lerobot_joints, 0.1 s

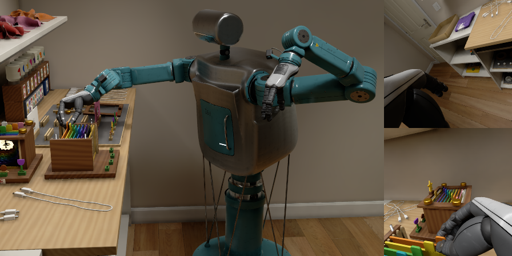R joints 97 30 -76 92 34 -63 118, 722 -72 140, 44 61 -66, 83 -55 6, 0, tips 15 38 124, 24 53 125, 7 53 126. L joints 92 123 -33 130 103 -91 39, 297 469 246, 0 0 -100, -91 -42 0, 96, tips 15 12 123, 21 -106 124, 4 -106 125. Torso joints 180. Base. Camera 1284 1536 638, -53 -80 -30, -84 55 1
{"right_j1.pos": 96.6, "right_j2.pos": 29.8, "right_j3.pos": -76.1, "right_j4.pos": 91.8, "right_j5.pos": 34.3, "right_j6.pos": -62.5, "right_j7.pos": 117.9, "right_grip.pos": 0, "right_thumb_x.pos": 15.4, "right_thumb_y.pos": 38.2, "right_thumb_z.pos": 124.1, "right_index_x.pos": 23.9, "right_index_y.pos": 53.0, "right_index_z.pos": 125.2, "right_middle_x.pos": 6.7, "right_middle_y.pos": 53.0, "right_middle_z.pos": 125.8, "left_j1.pos": 92.1, "left_j2.pos": 122.6, "left_j3.pos": -33.0, "left_j4.pos": 129.9, "left_j5.pos": 103.3, "left_j6.pos": -91.0, "left_j7.pos": 39.2, "left_grip.pos": 100, "left_thumb_x.pos": 15.2, "left_thumb_y.pos": 12.0, "left_thumb_z.pos": 123.1, "left_index_x.pos": 21.2, "left_index_y.pos": -105.7, "left_index_z.pos": 124.2, "left_middle_x.pos": 4.1, "left_middle_y.pos": -106.2, "left_middle_z.pos": 125.3, "t1.pos": 179.8, "forward.pos": 0.0, "left.pos": 0.0, "turn_left.pos": 0.0}

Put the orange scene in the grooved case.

{"right_j1.pos": 96.6, "right_j2.pos": 29.8, "right_j3.pos": -76.1, "right_j4.pos": 91.8, "right_j5.pos": 34.4, "right_j6.pos": -62.6, "right_j7.pos": 117.9, "right_grip.pos": 3, "right_thumb_x.pos": 15.4, "right_thumb_y.pos": 36.2, "right_thumb_z.pos": 124.1, "right_index_x.pos": 23.9, "right_index_y.pos": 55.0, "right_index_z.pos": 125.2, "right_middle_x.pos": 6.7, "right_middle_y.pos": 55.0, "right_middle_z.pos": 125.8, "left_j1.pos": 92.1, "left_j2.pos": 122.7, "left_j3.pos": -33.0, "left_j4.pos": 129.9, "left_j5.pos": 103.3, "left_j6.pos": -91.0, "left_j7.pos": 39.2, "left_grip.pos": 100, "left_thumb_x.pos": 15.2, "left_thumb_y.pos": 12.0, "left_thumb_z.pos": 123.1, "left_index_x.pos": 21.2, "left_index_y.pos": -105.7, "left_index_z.pos": 124.2, "left_middle_x.pos": 4.1, "left_middle_y.pos": -106.2, "left_middle_z.pos": 125.3, "t1.pos": 179.8, "forward.pos": -0.1, "left.pos": 0.0, "turn_left.pos": 0.0}
